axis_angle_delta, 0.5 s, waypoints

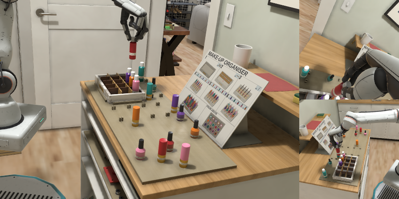R 547 346 288, 3 -1 -100, 99 11 3, 10, tips 22 50 177, 34 81 178, 9 83 178, -14 60 80, -31 59 73. Camera 702 -1221 668, -3 92 -40, 99 7 8

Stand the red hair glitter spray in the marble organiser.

position: -3.0 4.9 -8.4; rotation: 0.57 0.45 -0.68 0.8; gripper: 0.0; thumb: 0.1 1.2 -0.3; index: -0.2 -0.7 -0.2; middle: 0.0 -0.5 -0.2; ring: 0.0 0.0 0.0; little: 0.1 0.0 0.0
